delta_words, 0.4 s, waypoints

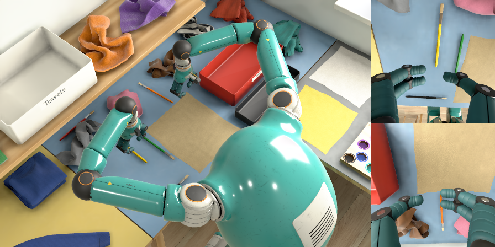R -61 1515 1215, 0 100 -1, -64 -1 -77, 29, tips 0 -26 129, 12 21 131, -12 21 131. L -247 1501 952, -1 100 0, 65 0 76, 30, tips 0 26 129, 12 -21 131, -12 -21 131. Base. Camera 1614, -3 82 57, 100 4 0

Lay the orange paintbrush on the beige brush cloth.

R left 16 down 23 away 6 tipaway 1 cw 1 close 6t500505499i500498499m500498499 L left 10 down 16 away 14 tipaway 0 close 7t500495499i500502499m500502499
